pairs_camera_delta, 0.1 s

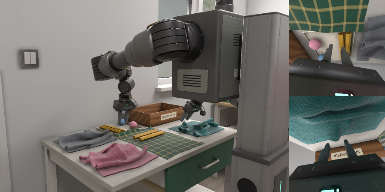R 247 140 1484, -38 74 55, -74 11 -66, 45. L -118 135 1330, -13 91 38, -87 8 -48, 27. Base. Camera 410, 0 -99 -15

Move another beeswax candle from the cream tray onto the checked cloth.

R: position x=+0 y=+0 z=+0 | L: position x=-16 y=-1 z=+7 rotation rx=+0.4 ry=-6.5 rz=-0.8 | base forward=+0 left=+0 turn_left=+0.0
